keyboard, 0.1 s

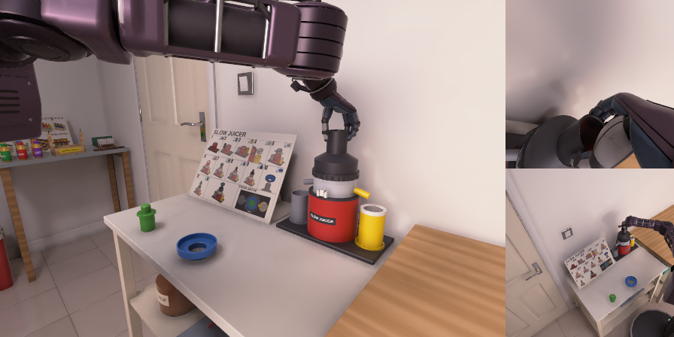R 218 88 684, 0 100 1, 96 -1 28, 44, tips 13 12 105, 19 68 105, 4 69 105, -10 61 102, -23 63 92. Base. Camera 367, 0 24 97, 100 2 0

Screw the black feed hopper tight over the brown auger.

> f1 e5 x15
